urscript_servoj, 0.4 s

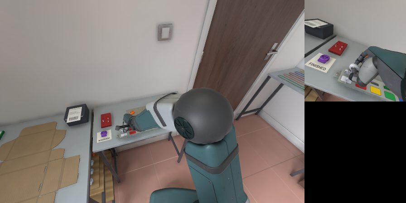R joints -44 22 123 -10 34, 426 403 57, -9 38 -92, 95 30 3, 2, tips 17 34 107, 19 56 108, 6 44 63. Torso joints 507. Base. Head 7 44. Camera 22 183 683, 71 9 -69, 12 -99 0
servoj([-0.7748, 0.3890, 2.1544, -0.1757, 0.5996])
rq_move(250)
set_thumb([0.017, 0.034, 0.107])
set_index([0.019, 0.056, 0.108])
set_middle([0.006, 0.044, 0.063])
set_torso([0.507])
set_base([0.000, 0.000, 0.0000])
set_head([0.1244, 0.7669])

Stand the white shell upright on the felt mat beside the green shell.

servoj([-0.7620, 0.3790, 2.1375, -0.1468, 0.5849])
rq_move(255)
set_thumb([0.018, 0.039, 0.105])
set_index([0.020, 0.051, 0.105])
